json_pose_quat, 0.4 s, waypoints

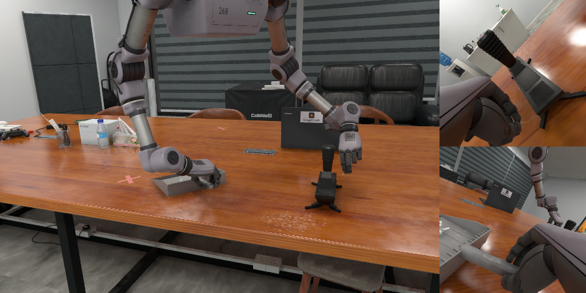R -82 5 807, -10 41 -91, 30 88 36, 20, tips 15 30 124, 22 65 125, 5 64 125, -12 62 122, -31 60 109. L 264 388 823, 15 1 -99, -34 94 -5, 0, tips 15 -40 123, 21 -53 124, 5 -53 124, -12 -41 57, -28 -39 51. Base. Camera 724 -779 1257, -66 70 -27, 73 68 -4
{"right": {"position": [-0.082, 0.005, 0.807], "rotation": [0.079, -0.138, -0.967, -0.199], "gripper": 0.020, "thumb": [0.015, 0.030, 0.124], "index": [0.022, 0.065, 0.125], "middle": [0.005, 0.064, 0.125], "ring": [-0.012, 0.062, 0.122], "little": [-0.031, 0.060, 0.109]}, "left": {"position": [0.264, 0.388, 0.823], "rotation": [0.074, -0.176, 0.981, -0.010], "gripper": 0.000, "thumb": [0.015, -0.040, 0.123], "index": [0.021, -0.053, 0.124], "middle": [0.005, -0.053, 0.124], "ring": [-0.012, -0.041, 0.057], "little": [-0.028, -0.039, 0.051]}, "base": [0.000, 0.000, 0.000]}

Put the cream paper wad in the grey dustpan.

{"right": {"rotation": [0.079, -0.138, -0.967, -0.200], "gripper": 0.005, "thumb": [0.016, 0.040, 0.122], "index": [0.021, 0.058, 0.123], "middle": [0.005, 0.062, 0.124], "ring": [-0.012, 0.059, 0.121]}, "left": {"position": [0.262, 0.387, 0.828], "rotation": [0.073, -0.160, 0.984, -0.013], "thumb": [0.015, -0.043, 0.122], "index": [0.021, -0.050, 0.123], "middle": [0.005, -0.051, 0.123], "ring": [-0.012, -0.043, 0.056], "little": [-0.027, -0.039, 0.051]}}
